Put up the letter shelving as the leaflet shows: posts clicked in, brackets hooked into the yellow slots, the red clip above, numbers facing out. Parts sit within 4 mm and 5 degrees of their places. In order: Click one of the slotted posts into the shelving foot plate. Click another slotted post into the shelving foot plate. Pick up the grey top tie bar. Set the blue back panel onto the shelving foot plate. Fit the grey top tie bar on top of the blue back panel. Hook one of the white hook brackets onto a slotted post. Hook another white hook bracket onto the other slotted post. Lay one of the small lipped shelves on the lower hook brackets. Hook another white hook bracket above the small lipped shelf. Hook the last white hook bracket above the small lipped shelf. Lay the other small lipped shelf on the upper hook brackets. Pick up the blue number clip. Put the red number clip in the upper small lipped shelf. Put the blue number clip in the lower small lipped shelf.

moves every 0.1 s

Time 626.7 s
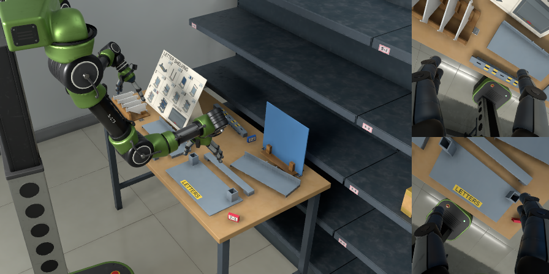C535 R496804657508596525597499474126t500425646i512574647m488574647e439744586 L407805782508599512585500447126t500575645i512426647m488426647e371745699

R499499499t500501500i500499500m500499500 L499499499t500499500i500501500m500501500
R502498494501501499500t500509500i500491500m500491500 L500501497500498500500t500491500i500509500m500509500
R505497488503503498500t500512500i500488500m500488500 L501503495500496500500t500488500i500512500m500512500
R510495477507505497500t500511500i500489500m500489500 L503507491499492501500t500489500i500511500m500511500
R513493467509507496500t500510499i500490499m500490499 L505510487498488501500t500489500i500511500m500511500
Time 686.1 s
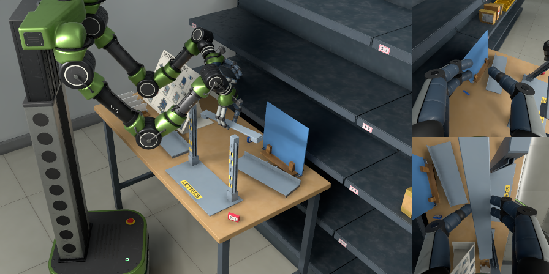C535 R522772670509599490424500435027t500478645i512523647m488523646e441778658 L531755729579552467453517414026t500522646i512479646m488479647e431781762

R476455451
R472475442500502499500
R471494437501503501500
R471512436501503502500
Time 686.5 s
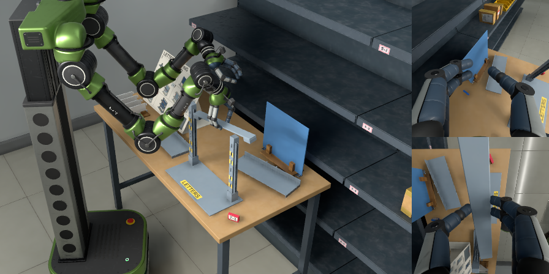C535 R514765651510599490422502437027t500478645i512523646m488523646e442777650 L530755729579552467453517414026t500522646i512479646m488479647e431781762

R472524437501503503500
R473533440502503504500
R475539442502503504500
R477542444502503505500
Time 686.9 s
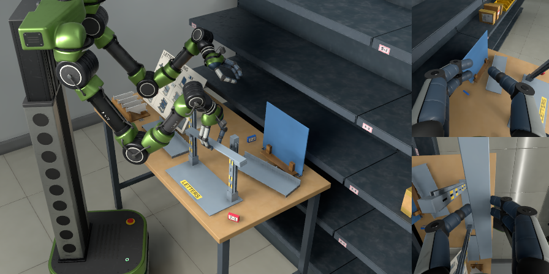C535 R506774634507599491420500439027t500478645i512523646m488523646e433783641 L531755729579552467453517414026t500522646i512479646m488479647e431781762

R479544445502502505500
R480545446502502505500
R481545447502502504500
R480543448502502504500
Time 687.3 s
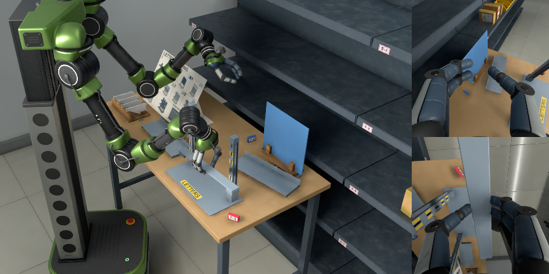C535 R499790615501600494419497441027t500478645i512523646m488523646e424787635 L531755729579552467453517414026t500522646i512479646m488479647e431781762

R481540451501502504500
R482535456501502503500
R484530463501501503500
R486523471501501502500
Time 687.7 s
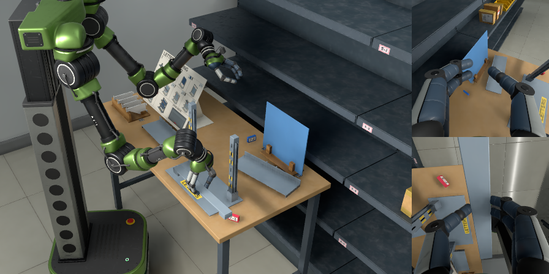C535 R494802600497600496418495443027t500478645i512523646m488523646e418789632 L531755728579552467453517414026t500522646i512479646m488479647e431781762

R489517477
R492510486500501501500
hold
hold
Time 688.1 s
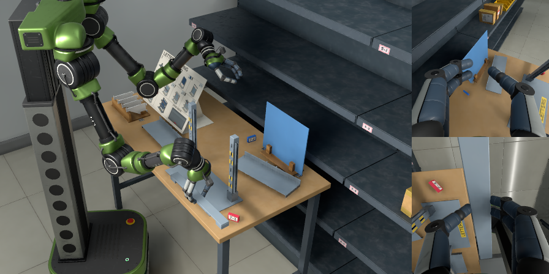C535 R491806596495600497418495443027t500478645i512523646m488523646e416789630 L531755728579552467453517414026t500522646i512479646m488479647e431781762

hold
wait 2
Rt500527489i500476490m500476490
R498498501 L498499501
R498498502 L498499502
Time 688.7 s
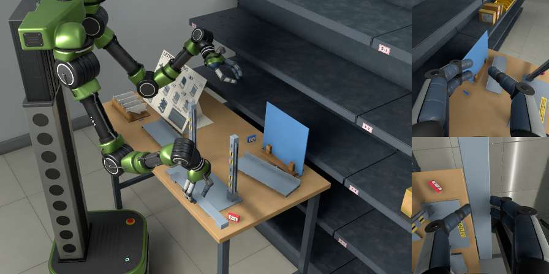C535 R491806596495600497418494443027t500478645i512522646m488522646e416789630 L530755728579552467453517414026t500522646i512479646m488479647e431781762

hold
hold
R499498501
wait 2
B503500500
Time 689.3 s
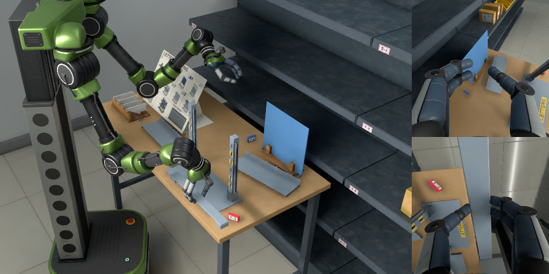C535 R491806596495600497418494443027t500478645i512522646m488522646e416790630 L530754729579552467453517414026t500522646i512479646m488479647e431781762

B512502500
B525504500
B536506500
B544506501
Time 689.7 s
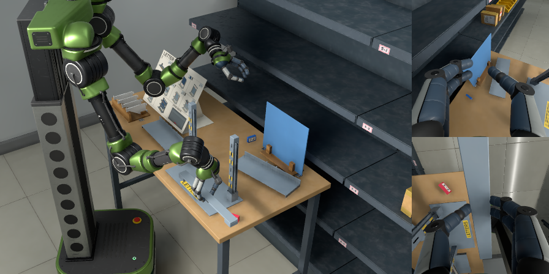C535 R502806598496600497418495443027t500478645i512522646m488522646e425789632 L541754731579552467453517414026t500522646i512479646m488479647e440780764

B547507501
B545507500
B539506500
L493496500 B529504500
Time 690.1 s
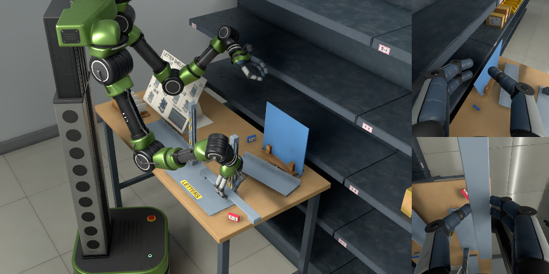C535 R521806603495600497418494443027t500478645i512522646m488522646e443790636 L560755736578553467453516413026t500522646i512479646m488479647e459781768

B517502500
hold
hold
hold
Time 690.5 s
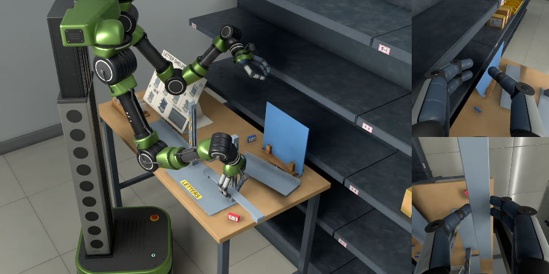C535 R523805603495600497418494443027t500478645i512522646m488522646e447790637 L561754735579552467453517414026t500522646i512479646m488479647e463781769

hold
hold
hold
hold
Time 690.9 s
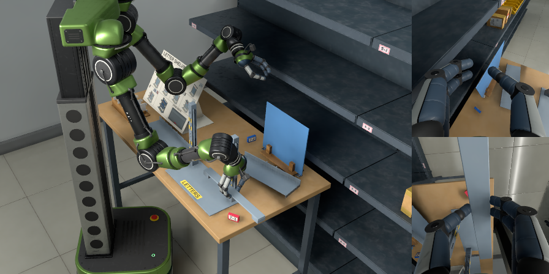C535 R523806603495600497418494443027t500478645i512522646m488522646e448790637 L562755736579553467453517413026t500522646i512479646m488479647e463781769

hold
hold
hold
hold
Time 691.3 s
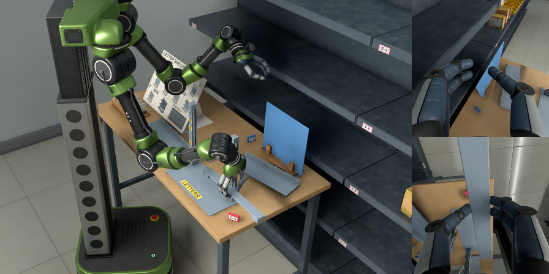C535 R523806603495600497418494443027t500478645i512522646m488522646e448790637 L562754736579552467453517413026t500522646i512479646m488479647e463781769

hold
L503505499501502502500
L507511496501505503500
L514520492502508506500
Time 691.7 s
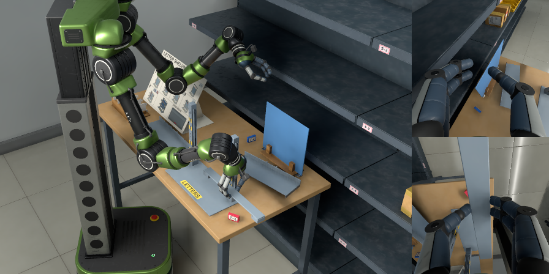C535 R523806603495600497418494443027t500478645i512522646m488522646e448790637 L564757735577554465450516415026t500522646i512479646m488479647e464780769

L519528489503511508500
L525536486504514510500
L528541484505516512500
L528542483505516512500
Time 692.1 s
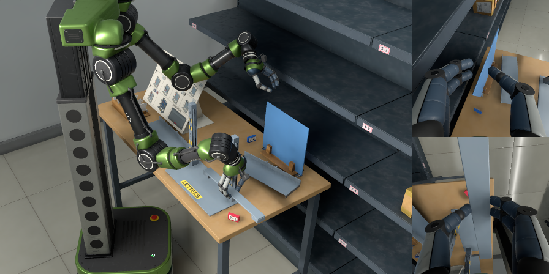C535 R523806603495600497418494443027t500478645i512522646m488522646e448790637 L572769730564564457436514425026t500522646i512479646m488479647e471774768

L526540484505516512500
L521535485504513510500
L517530486503511508500
L513524488502507505500
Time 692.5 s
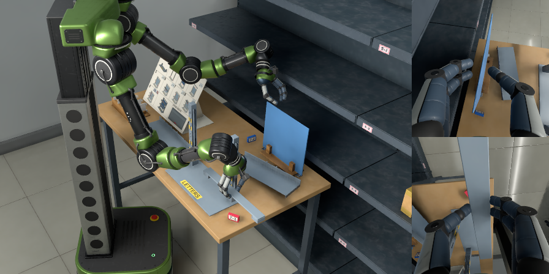C535 R523806603495600497418494443027t500478645i512522646m488522646e448790637 L579781724549572452424509436026t500522646i512479646m488479647e481764766

L509519489
L505512493
hold
hold
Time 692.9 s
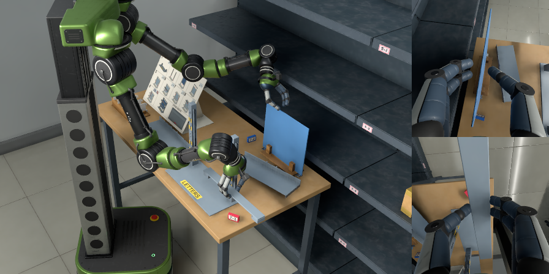C535 R523806603495600497418494443027t500478645i512522646m488522646e447790637 L581785722547573451423508437026t500522646i512479646m488479647e483761765

hold
hold
L501505496
L504511491501500501500
L507517486
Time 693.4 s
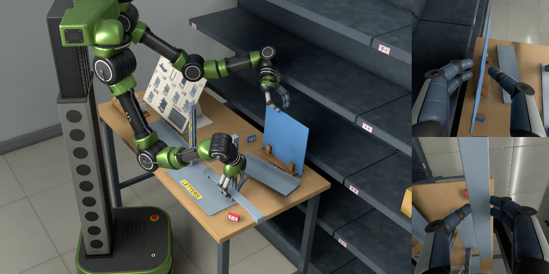C535 R523806603495600497418494443027t500478645i512522646m488522646e447790637 L582787720547574452423508437026t500522646i512479646m488479647e484760764

L509520484
L509520485
L507518487
L505513490
